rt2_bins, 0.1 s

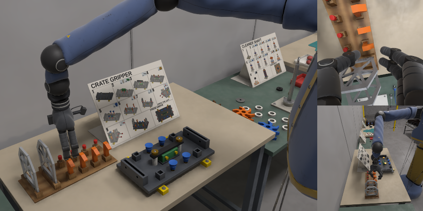R 898 -15 151, -2 1 -100, -71 71 2, 46, tips 0 -35 177, 15 34 178, -15 34 178. Base. Camera 273 826 919, 27 -82 -50, -95 -32 1

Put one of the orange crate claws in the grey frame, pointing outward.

0 128 128 123 128 128 128 178 128 128 128 128 128 128 128 128 128 128 128 128
